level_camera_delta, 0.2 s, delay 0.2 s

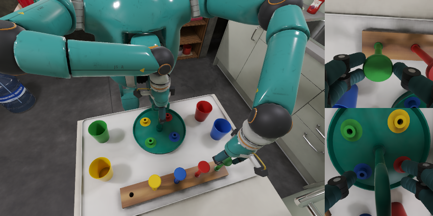R 13 485 342, 3 100 2, -15 -2 99, 55, tips 0 -37 146, 12 36 147, -12 35 146. L 229 498 172, 0 100 0, -96 0 -28, 33, tips 0 26 146, 12 -24 147, -12 -25 147. Base. Camera 628, 3 80 60, 100 -4 0

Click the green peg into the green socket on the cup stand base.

R500424500500499500505t500497500i500503500m500503500 L500501500500500500482t500484495i500512497m500513497 B500500500
